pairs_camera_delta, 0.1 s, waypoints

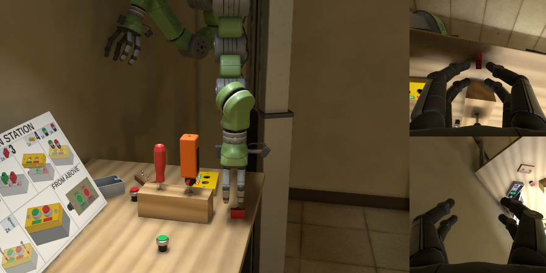R -297 -275 1564, -36 93 0, 65 26 -71, 84, tips 18 -50 147, 18 50 147, -18 50 147, -18 -50 147. L 75 152 1181, 0 95 31, -7 31 -95, 28, tips 18 22 146, 18 -22 146, -18 -21 147, -18 21 147. Base. Camera 579, 0 -95 -31

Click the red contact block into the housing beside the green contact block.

R: position x=+0 y=+0 z=+1 rotation rx=-0.3 ry=+0.5 rz=-0.2 thumb thumb_x=+0 thumb_y=+0 thumb_z=+0 index index_x=+0 index_y=+1 index_z=+0 middle middle_x=+0 middle_y=+1 middle_z=+0 ring ring_x=+0 ring_y=-1 ring_z=+0 | L: position x=+0 y=+0 z=+0 grip=+1 thumb thumb_x=+0 thumb_y=+1 thumb_z=+0 index index_x=+0 index_y=+0 index_z=+0 middle middle_x=+0 middle_y=+0 middle_z=+0 ring ring_x=+0 ring_y=-1 ring_z=-1 | base forward=+0 left=+0 turn_left=+0.0
